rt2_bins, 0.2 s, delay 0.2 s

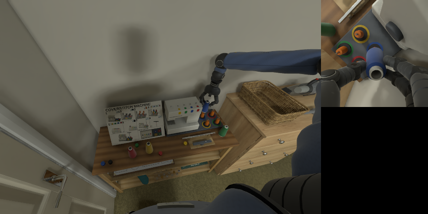R 750 -553 196, 0 0 -100, 72 69 1, 31, tips 0 -27 177, 15 27 178, -15 27 178. Base. Camera 136 -27 880, 68 -15 -71, -22 -98 0

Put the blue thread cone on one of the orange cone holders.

0 128 127 115 128 127 128 227 128 128 128 128 128 128 128 128 128 128 128 128
